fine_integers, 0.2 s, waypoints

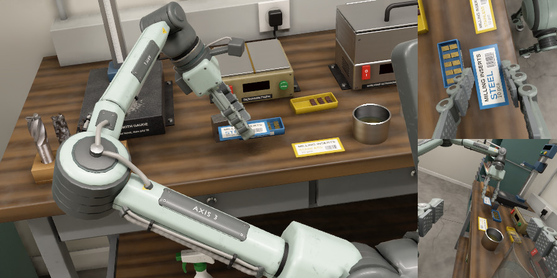R 391 -120 221, 13 99 -7, 98 -11 19, 116. L 498 303 80, 0 -47 -88, -100 0 0, 44. Camera -320 373 627, 82 0 -58, -8 -99 -11
39078,-12026,22083,-12675,-13473,-13967,11600,49850,30299,8050,19418,-19469,4861,4375

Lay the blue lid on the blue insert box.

39099,-12027,22068,-12676,-13472,-13963,11600,51181,30391,9050,19393,-19496,4849,3486
